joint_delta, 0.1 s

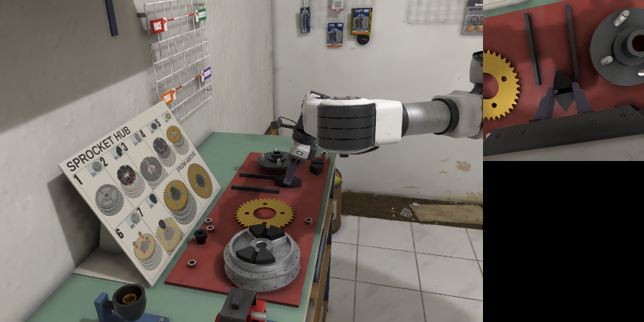R joints -62 96 100 124 -70 -77 90, 704 37 38, 30 13 -95, 41 -91 1, 34. Torso joints 654. Base. Camera 193 902 558, 56 -71 -42, -80 -60 -5

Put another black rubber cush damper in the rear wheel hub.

R497506490502489494503489
